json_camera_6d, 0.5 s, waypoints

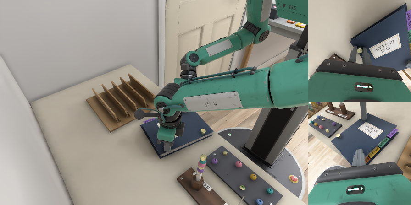R 122 26 824, -15 96 -22, -98 -12 16, 0. L 48 145 696, 2 74 67, 27 -65 71, 17. Base. Camera 617, -2 -74 -67
{"right": {"position": [0.122, 0.026, 0.824], "rotation": [-0.131, -0.239, -0.962, -0.980, -0.115, 0.162], "gripper": 0.000}, "left": {"position": [0.048, 0.145, 0.696], "rotation": [-0.961, -0.171, 0.216, 0.274, -0.652, 0.707], "gripper": 0.017}, "base": [0.000, 0.000, 0.000]}

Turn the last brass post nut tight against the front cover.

{"right": {"position": [0.123, 0.029, 0.827], "rotation": [-0.134, -0.229, -0.964, -0.980, -0.113, 0.163], "gripper": 0.000}, "left": {"position": [0.048, 0.144, 0.695], "rotation": [-0.956, -0.186, 0.225, 0.292, -0.652, 0.700], "gripper": 0.027}, "base": [0.000, 0.000, 0.000]}
